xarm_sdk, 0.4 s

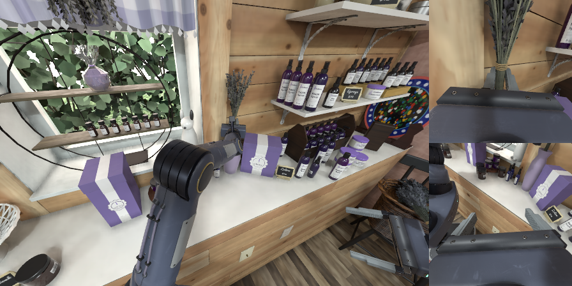R 404 -239 219, 18 88 -43, 96 -7 25, 110. L 732 214 338, 97 25 8, 25 -97 0, 20. Camera 68 47 646, 77 32 -55, 38 -92 0
right.set_servo_cartesian([404.1, -239.0, 219.2, 149.4, -60.0, 112.7])
right.set_gripper_position(850)
left.set_servo_cartesian([732.2, 213.8, 337.9, 2.7, -85.5, -168.5])
left.set_gripper_position(156)

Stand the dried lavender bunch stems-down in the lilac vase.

right.set_servo_cartesian([404.1, -239.1, 219.5, 149.3, -60.0, 112.9])
left.set_servo_cartesian([732.8, 213.0, 294.5, 3.0, -85.8, -169.1])
left.set_gripper_position(0)
